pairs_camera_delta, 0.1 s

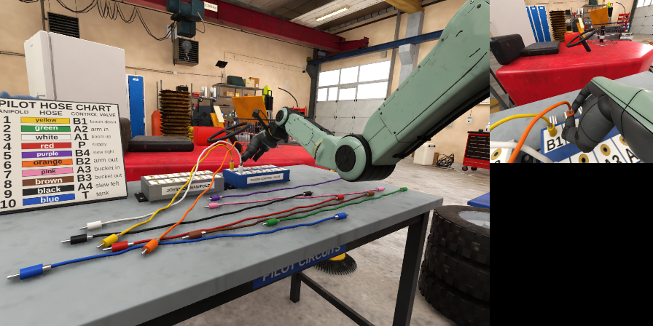R -12 -9 978, -65 74 15, 4 -16 99, 2, tips 24 41 129, 24 70 132, 8 55 75, -14 52 67. Camera 1100, 4 -98 -18

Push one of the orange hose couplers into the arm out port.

position x=+0 y=+2 z=+0 grip=-2 thumb thumb_x=+1 thumb_y=+12 thumb_z=-6 index index_x=+2 index_y=-11 index_z=-6 middle middle_x=+0 middle_y=+0 middle_z=+0 ring ring_x=+0 ring_y=+0 ring_z=+0
